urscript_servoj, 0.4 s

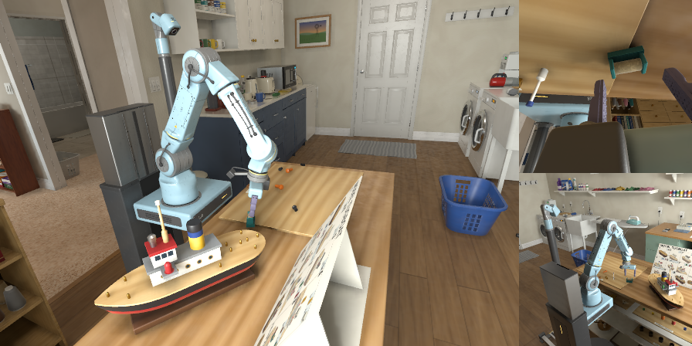R joints 8 26 4 124 -24 49 -31, 428 -54 914, -21 -9 -97, 39 -92 0, 69. Torso joints 506. Base. Camera 840 -836 1390, -40 83 -39, 91 41 -6
servoj([0.1446, 0.4613, 0.0664, 2.1611, -0.4221, 0.8502, -0.5445])
rq_move(12)
set_torso([0.506])
set_base([0.000, 0.000, 0.0000])

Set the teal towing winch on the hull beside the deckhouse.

servoj([0.1451, 0.4718, 0.0649, 2.1700, -0.4174, 0.8242, -0.5337])
